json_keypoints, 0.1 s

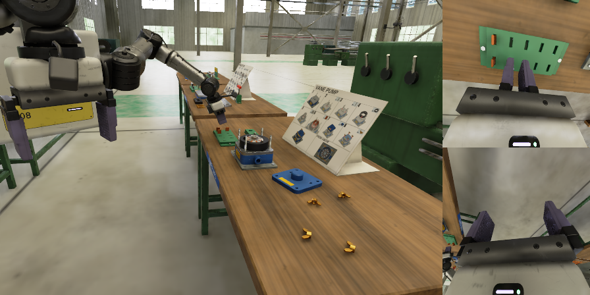R 519 -78 1131, 0 0 -100, 0 -100 0, 94. L 3 724 905, 19 29 -94, 83 -55 0, 13. Camera 911 -175 1256, -66 66 -36, 70 72 2
{"right": {"points": [518.8, -77.8, 1251.1, 518.7, -20.8, 1131.1, 518.7, -134.8, 1131.1]}, "left": {"points": [-19.4, 689.6, 1017.9, 17.0, 714.9, 905.2, -10.4, 733.1, 905.3]}}

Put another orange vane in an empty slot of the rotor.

{"right": {"points": [519.2, -77.2, 1251.3, 519.2, -20.2, 1131.3, 519.1, -134.2, 1131.3]}, "left": {"points": [-32.6, 693.4, 988.3, 3.7, 719.0, 875.6, -23.9, 737.0, 875.7]}}
